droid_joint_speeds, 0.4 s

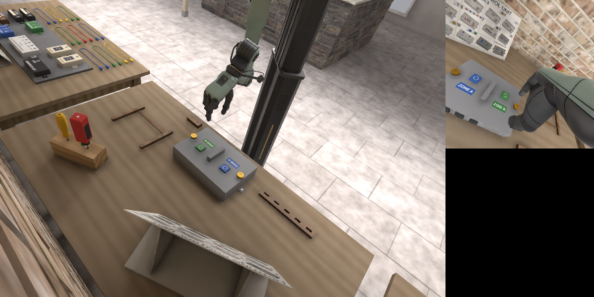R joints -78 -3 142 -22 -107 24, 218 357 201, 0 0 -100, 75 66 0, 38, tips 19 17 148, 19 95 150, 8 53 89, -14 49 80. Torso joints 731. Base. Camera 317 1163 835, -13 -69 -71, -99 2 17

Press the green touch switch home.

done
